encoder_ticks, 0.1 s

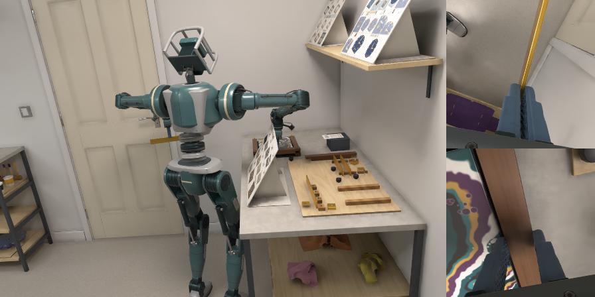R joints 82 61 -109 107 -98 64 112, 403 -282 61, -2 8 -100, -91 -42 -2, 29. L joints 80 89 -98 109 -97 73 -32, 349 454 113, 0 0 -100, 80 60 0, 4. Torso joints 465. Base. Camera -1430 -998 770, 81 48 -33, 47 -87 -11
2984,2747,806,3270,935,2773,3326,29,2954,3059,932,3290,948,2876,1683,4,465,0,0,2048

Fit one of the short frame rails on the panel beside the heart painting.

2978,2745,805,3265,933,2766,3325,19,2954,3059,933,3290,948,2876,1683,0,465,0,0,2048
